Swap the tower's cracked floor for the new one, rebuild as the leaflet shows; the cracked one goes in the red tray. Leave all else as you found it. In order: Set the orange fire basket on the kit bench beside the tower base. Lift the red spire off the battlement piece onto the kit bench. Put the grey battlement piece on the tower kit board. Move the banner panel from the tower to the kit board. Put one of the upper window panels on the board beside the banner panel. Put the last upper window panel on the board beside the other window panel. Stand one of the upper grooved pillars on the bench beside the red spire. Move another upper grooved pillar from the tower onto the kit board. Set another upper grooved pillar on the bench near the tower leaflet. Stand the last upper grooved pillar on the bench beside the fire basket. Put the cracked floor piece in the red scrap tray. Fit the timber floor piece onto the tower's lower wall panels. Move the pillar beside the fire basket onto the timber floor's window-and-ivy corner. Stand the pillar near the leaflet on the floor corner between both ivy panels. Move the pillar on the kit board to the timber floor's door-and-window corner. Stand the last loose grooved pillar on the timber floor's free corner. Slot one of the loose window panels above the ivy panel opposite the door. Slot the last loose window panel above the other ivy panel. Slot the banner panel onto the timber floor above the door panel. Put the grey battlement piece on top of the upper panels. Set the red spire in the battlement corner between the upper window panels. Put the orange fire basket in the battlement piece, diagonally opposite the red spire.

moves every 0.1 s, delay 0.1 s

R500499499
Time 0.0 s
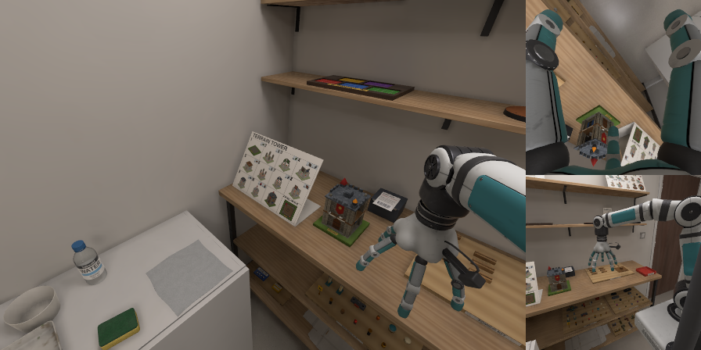C532 R574609327500600500433501574158t500410647i585472647m553573647r447573647l415472647e554537227 E547532

Ri502499499l498499499
Ri510497495l490497495
Ri519494489l481494489
Ri518494489l482494489
Ri516495489l484495489
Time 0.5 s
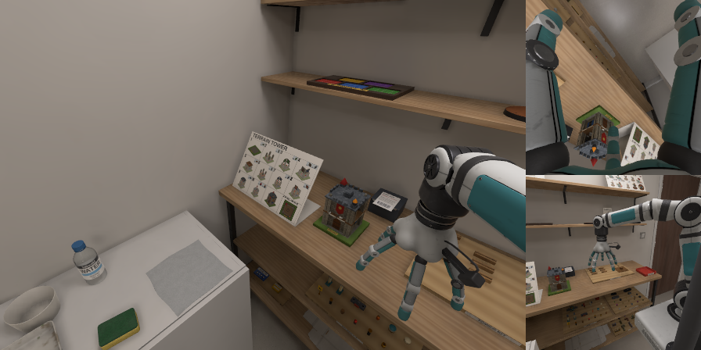C532 R574609327500600499433501574158t500410647i601467639m553573647r447573647l399467639e554537228 E547532

Ri512496491l488496491
Ri507498494l493498494
Ri504499496l496499496
hold
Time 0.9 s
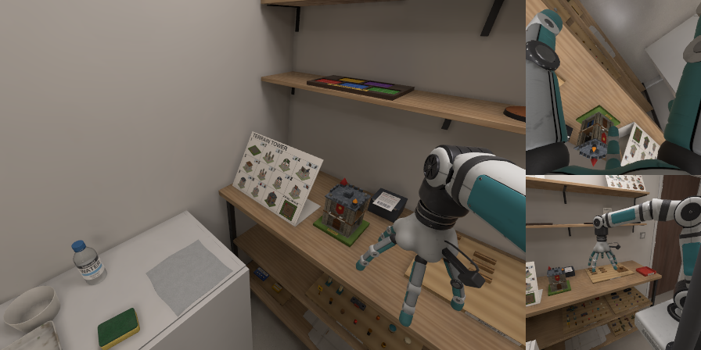C532 R574609327500600500433501574158t500410647i611464630m553573647r447573647l389464630e554537228 E547532

R500496498505500499500t500504500m498497500r502497500
R500491497511500497500t500507500m496494500r504494500
R500487495515500496500t500510500m494492500r506492500
R500487496516500496500t500510500m494492500r506492500
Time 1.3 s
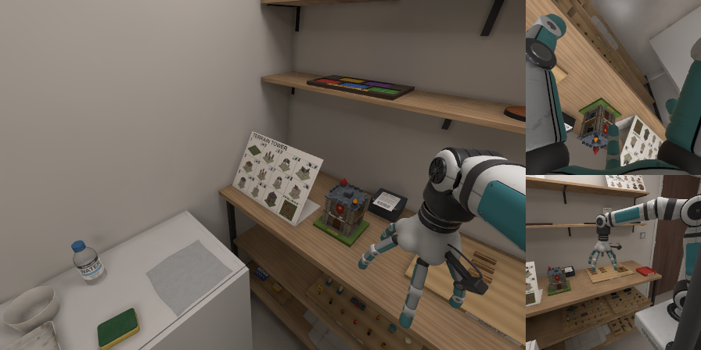C532 R574606327504599513433493574150t500417647i612464629m549567647r451567647l388464629e553536219 E547532

R500491498512500497500t500509500m494491500r506491500
Rt500507500m494491500r506491500
R500499499t500505500m494491500r506491500
R500499499500500500500t500505500m493491500r507491500
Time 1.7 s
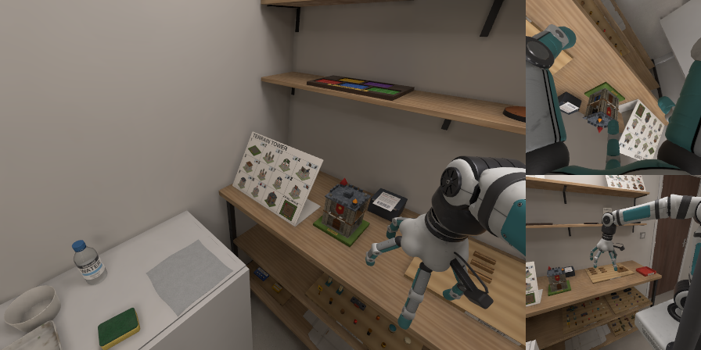C532 R574604327507597523433487573126t500427647i612464629m541556647r459556647l388464629e551536212 E547532

Rt500506500m493491500r507491500
Rt500507500m493491500r507491500
Rt500508500m493491500r507491500
R501499498t500508500m493491500r507491500
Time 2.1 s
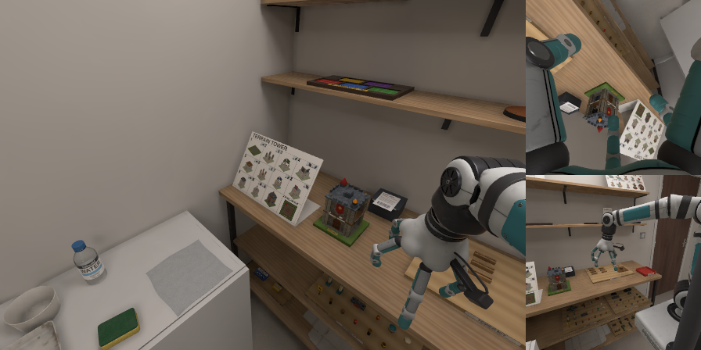C532 R574604327507597523433487573103t500435647i612464629m533546647r467546647l388464629e551536212 E547532

Rt500509500m493491500r507491500
Rt500509500m493490500r507490500
Rt500509500m493490500r507490500
Rt500509500m493490500r507490500
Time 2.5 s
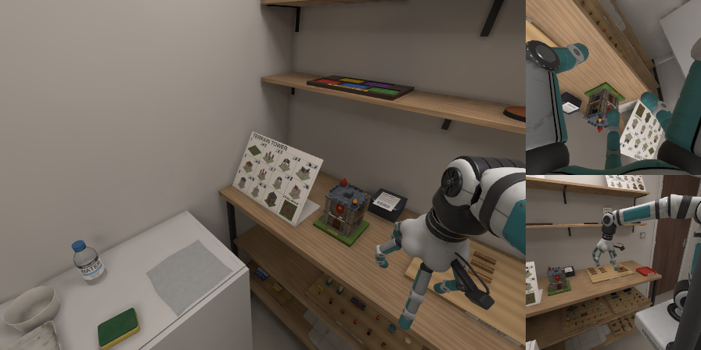C532 R574604327507597523433487573078t500446647i612464629m525535647r475535647l388464629e551536212 E547532

Rt500510500m493490500r507490500
Rt500511500m493490500r507490500
R500495498t500511499m493490499r507490499e500496499
R500488498t500511499m496495499r504495499e500489499
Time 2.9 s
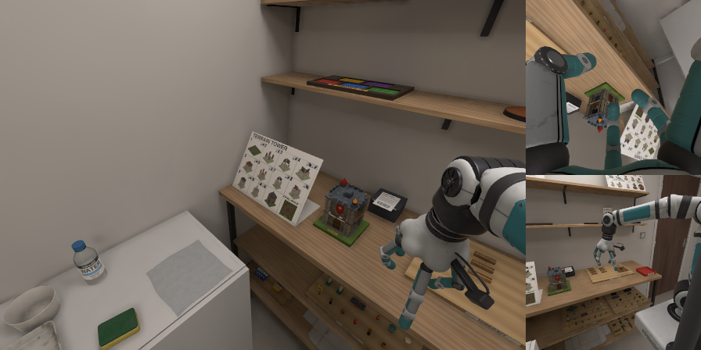C532 R574604327507597523433487573051t500459647i612464629m517524647r483524647l388464629e551536212 E547532

R501484499t500511500m497496500r503496500e500484500
R501487499t500511500m499498500r501498500e500486501
Rt500506500m500499500r500499500
R500498499t500506497i500500501m495494497r505494497l500500501
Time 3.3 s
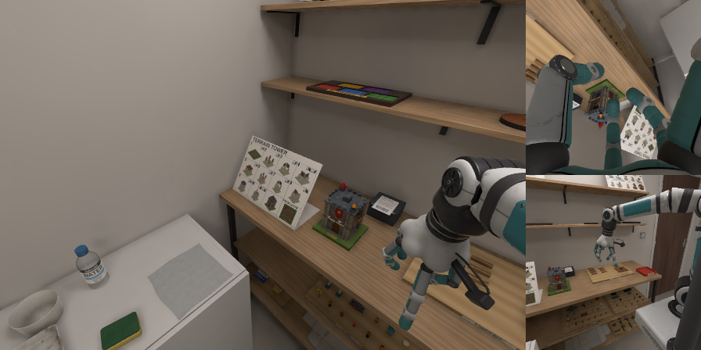C532 R574604327507597523433487573037t500471647i612464629m515520647r485520647l388464629e551536212 E547532

Rt500501500i501500500m499500500r501500500l499500500
Rt500503500
Rt500505498i498501502m498497498r502497498l502501502
Rt500514494i495501504m493490494r507490494l505501504
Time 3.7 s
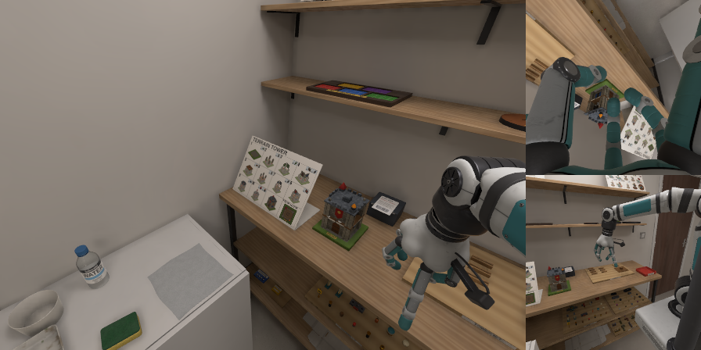C532 R574604327507597523433487573028t500476645i612464630m512518645r488518645l388464630e551536212 E547532

Rt500500501i499500500m501501500r499501500l501500500 B505504500
Rt500499501i500500499m501500501r499500501l500500499 B513512500
Rt500493504i503499497m505506504r495506504l497499497 B522522500
Rt500497502m503504502r497504502 B530530501
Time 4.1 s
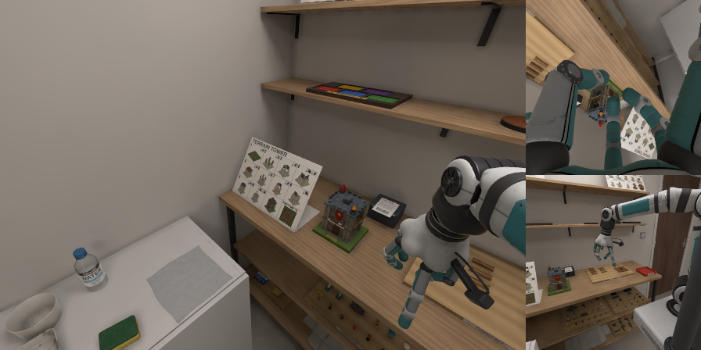C532 R574604327507597524433487573027t500477645i611464630m512517645r488517645l389464630e551536214 E547532

Ri501500500l499500500 B536536501
Ri501500500l499500500 B541540501
B545543500
B546545500
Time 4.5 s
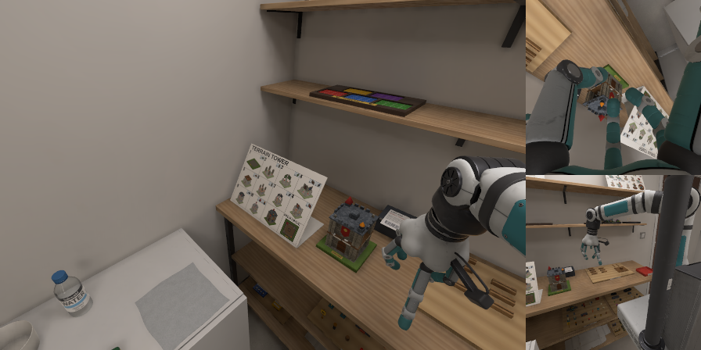C532 R574604327507597523433487573033t500475647i613463629m514520647r486520647l387463629e551536213 E547532

B545545500
B543542501
B539537501
B533532501
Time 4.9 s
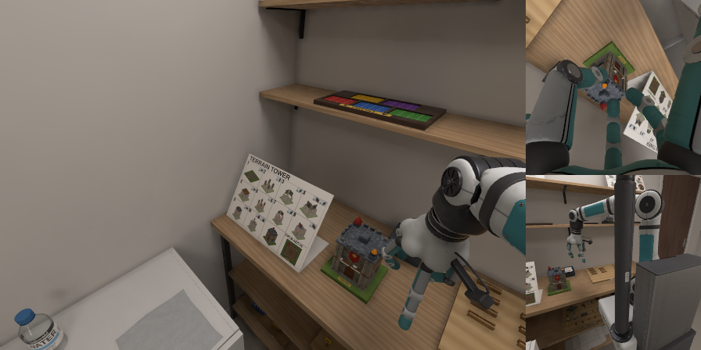C532 R574604327507597523433487573033t500475647i613463629m514520647r486520647l387464629e551536211 E547532

B526525500
B517517500
B508508500
hold
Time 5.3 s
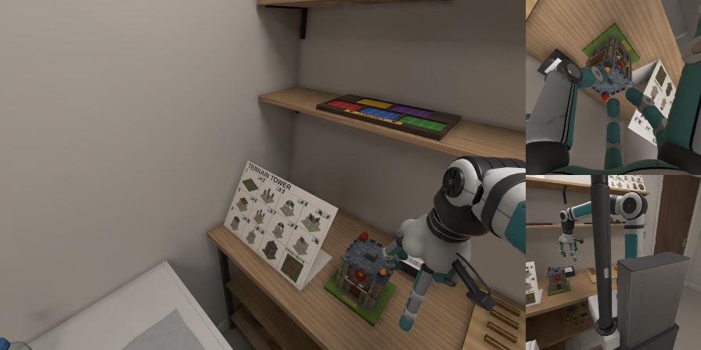C532 R574604326507597523433487573033t500475647i613464629m514520647r486520647l387464629e551536210 E547532

hold
hold
hold
hold
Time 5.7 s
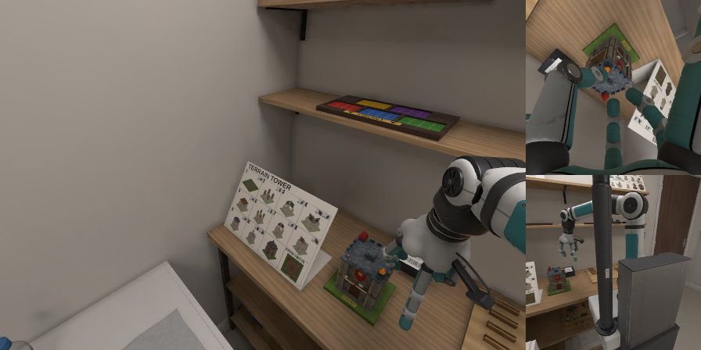C532 R574604327507597523433487573033t500475647i613463629m514520647r486520647l387464629e551536212 E547532

hold
hold
hold
E490503
E467509
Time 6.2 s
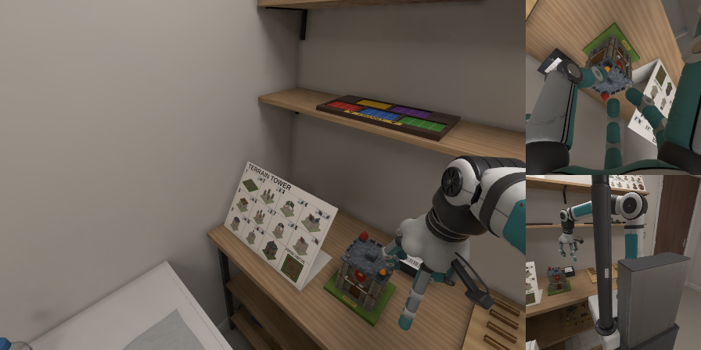C533 R572604328506597523431487571033t500475647i613463629m514520647r486520647l387464629e552536213 E546532

E434517
E402526
E375533
E359537
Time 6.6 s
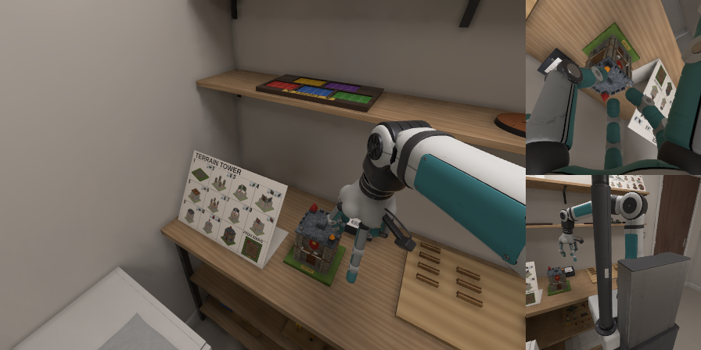C538 R533602348498597524411487544033t500475647i613463629m514520647r486520647l387464629e553534233 E527538

E355539
E363536
E384531
E414523
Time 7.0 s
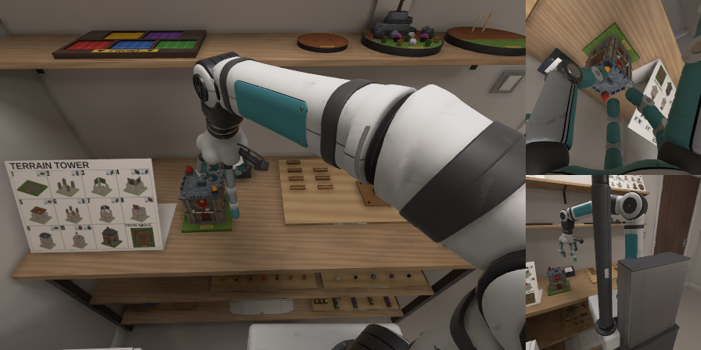C547 R459598349485597519402487487033t500475647i613463629m514520647r486520647l387464629e540530265 E493547

E449514
hold
hold
hold
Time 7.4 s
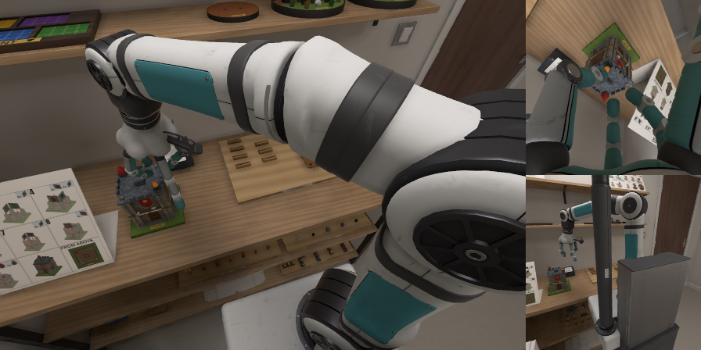C549 R439597341482597516406487470033t500475647i613463629m514520647r486520647l387464629e533529272 E482549

hold
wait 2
R497505503499503500500
R493512507498506499500
R488518511496511499500
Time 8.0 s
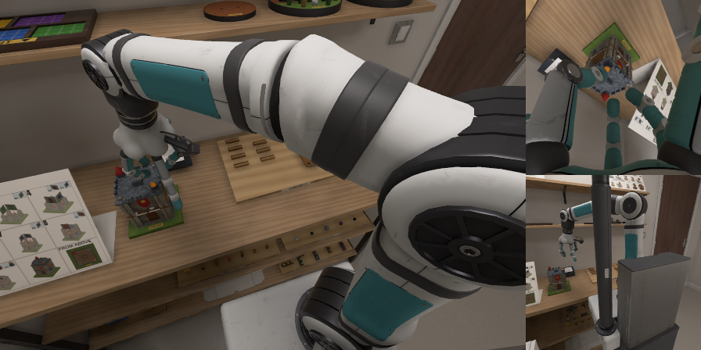C549 R437599342482597515405487472033t500475647i613463629m514520647r486520647l387464629e530530275 E482549

R486522513494516498500
R483526515492521497500
R481530517492524497500
R480532518492526497500
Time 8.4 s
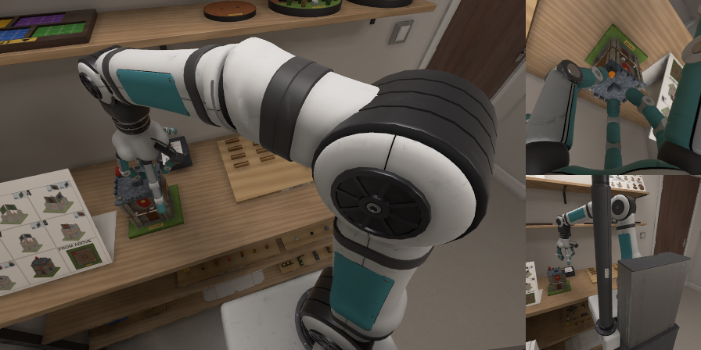C549 R431610348490599509401490499033t500475647i613464629m514520647r486520647l387464629e517532284 E482549

R481531517493525496500
R484528513494522496500
R488525510496518496500
R493520506498512498500
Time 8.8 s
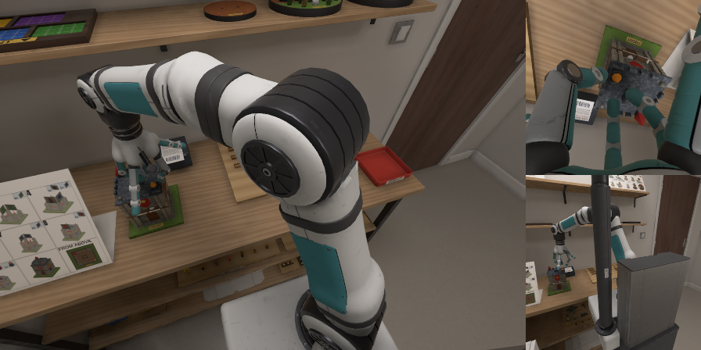C549 R423623354498600502406497535033t500475647i613464629m514520647r486520647l387464629e504538295 E482549

R496515503499507499500
R499507500
R501502499500501500500
hold
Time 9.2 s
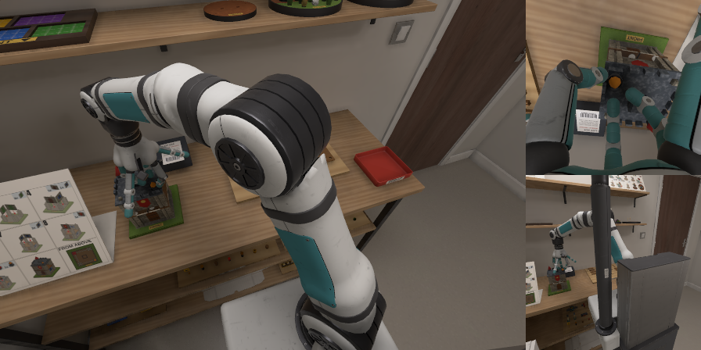C549 R421629355500600500410500543033t500475647i613464629m514520647r486520647l387464629e501540297 E482549

hold
hold
hold
R501505499
R500510499t500502500m499499500r501499500
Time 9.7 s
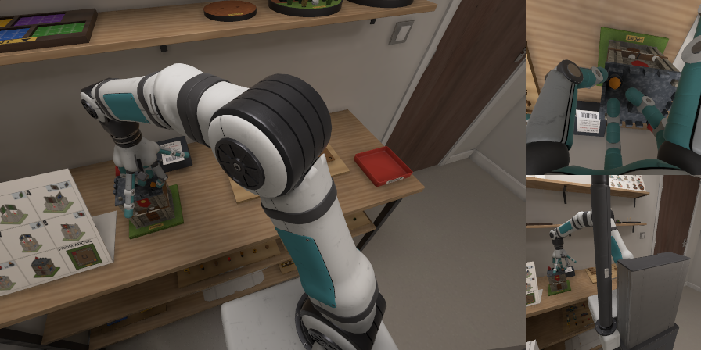C549 R421630355500600500410500544033t500475647i613464629m514520647r486520647l387464629e501540297 E482549

R500509499t500505500m497496500r503496500
R501505499t500505500
R502502499t500505500m497496500r503496500
Rt500505500m497496500r503496500
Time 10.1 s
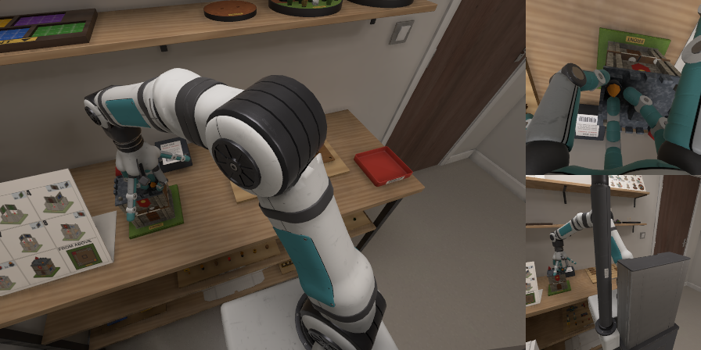C549 R421633355500600500410500543024t500480647i613464629m512516647r488516647l387464629e500540297 E482549

Rt500505500m497496500r503496500
R501499499t500505500m497496500r503496500
Rt500500499m500499500r503495500
Rt500503499m499498499r501499499
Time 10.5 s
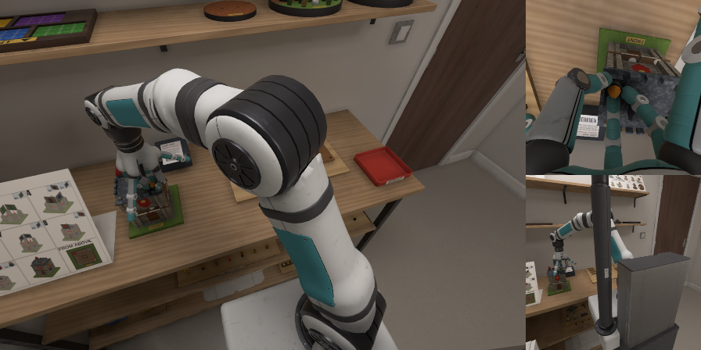C549 R421633355500600500410500543018t500483648i613464629m510514648r490513648l387464629e500540297 E482549

Rt500506497i499500501m497495497r502497497l501500501
Rt500510495i495501504m495493496r504495496l505501504
Rt500508496i493502507m496494497r503496497l507502507
hold
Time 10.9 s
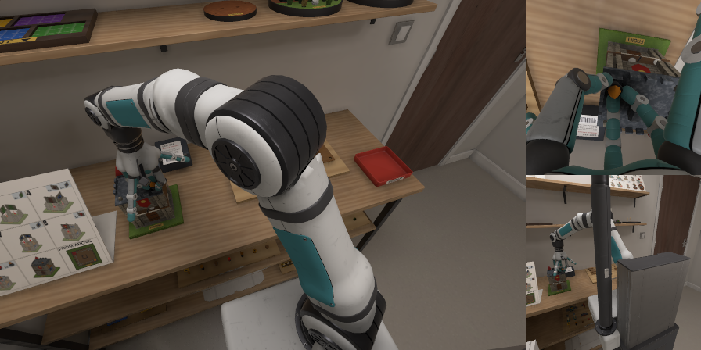C549 R421633355500600500410500543016t500485647i609464632m510514647r491513646l391464632e500540297 E482549

Ri494502505l506502505
Ri494502505l506502505
hold
R501498500
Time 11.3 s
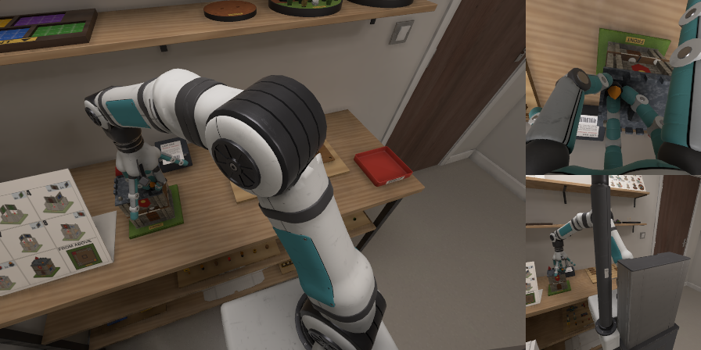C549 R421633355500600500410500543016t500485647i602467638m510514647r491513646l398467638e500540297 E482549

R501494500
R502490499i499500501l501500501
R502488499
R502490499
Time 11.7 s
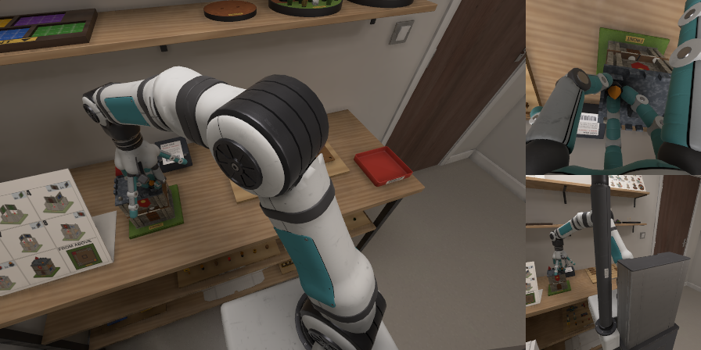C549 R421630355500600500410500543016t500485647i601467639m510514647r491513646l399467639e500540297 E482549

R504492500
R507495501500501500500
R512498501500503500500
R517501501500505500500
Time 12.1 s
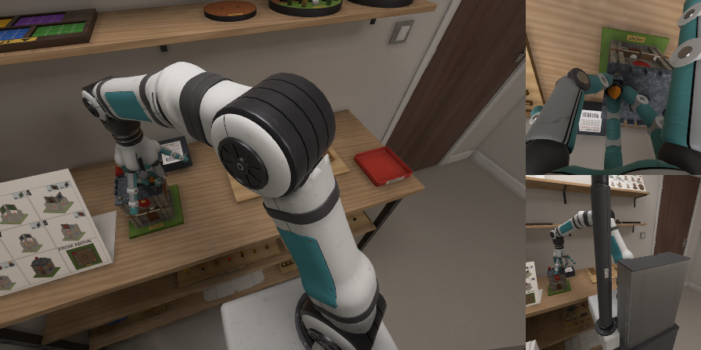C549 R424628356500600500411500546016t500485647i601467639m510514647r491513646l399467639e502539296 E482549

R524506502500508500500
R529512503500511500500
R533523502500514500500
R533532502500515500500t500506497m496494496
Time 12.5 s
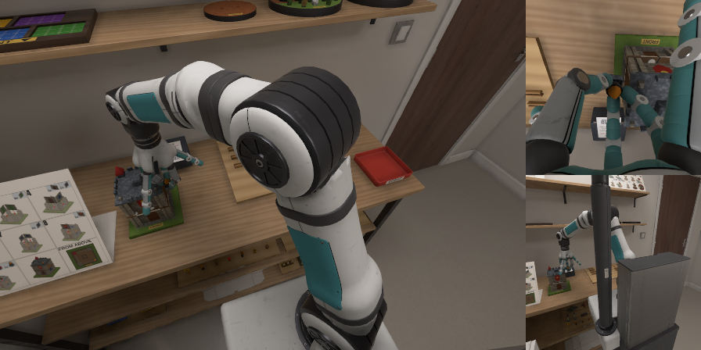C549 R435634357500600500419500559016t500485647i601467639m510514647r491513646l399467639e508536294 E482549

R530542500500516500500
R525547498500516500500t500507496i499501500m495493495r504496497l501501500
R519549497500515500500t500508496i499501501r504495497l501501501
R513547497500513500500t500509496i498501501m495492496r505495497l502501501
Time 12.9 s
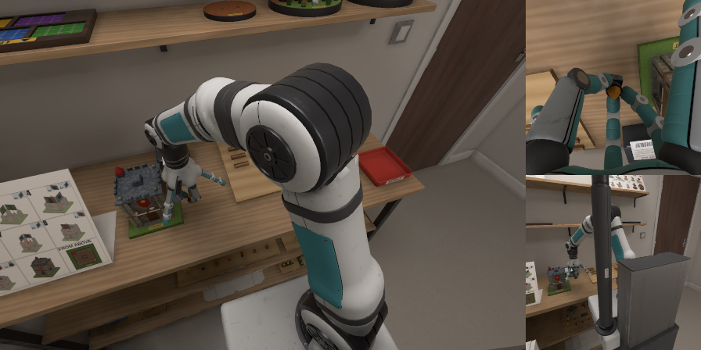C549 R445654357500600500435500576016t500485647i600468640m509513646r491512646l400468640e508537297 E482549

R509540496500510500500i496501503l504501503
R506531497500507500500i498501501l502501501
R503522498t500509495i498500501m495492495l502501501
R502515499i501499499r504494496l499499499
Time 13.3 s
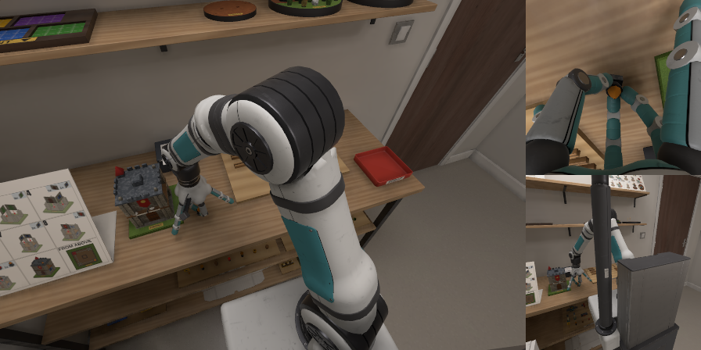C549 R447669355500600499444501583015t500485647i594469644m509514647r491513646l406470644e504540302 E482549

R501510499
R501507499
R501503499
hold
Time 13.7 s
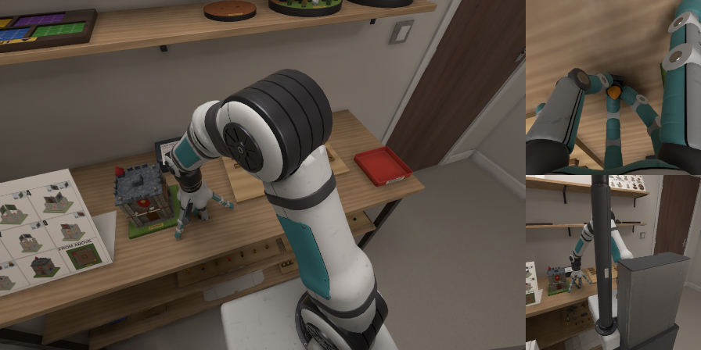C549 R447672355500600499443500582015t500485647i596468643m509513646r491512646l404468643e502541303 E482549

hold
Rt500504498i502500499m498496498r502497499l498500499
Rt500499500i500500501m500499500r500499500l500500501
Rm500501500r500501500
R501499500m500501500r500501500
